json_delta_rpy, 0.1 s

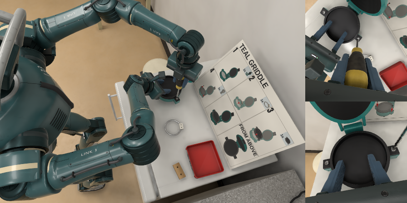R 524 91 909, 69 22 -69, 31 -95 0, 46. L 554 25 1051, 1 -1 -100, 67 -74 1, 29. Base. Camera 328 -354 1743, 14 41 -90, 97 -23 4

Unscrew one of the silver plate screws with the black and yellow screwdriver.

{"left": {"position": {"x": 0.5, "y": 2.3, "z": -0.3}, "rotation": {"roll": -0.2, "pitch": 0.0, "yaw": -12.3}, "grip": 0.00}}
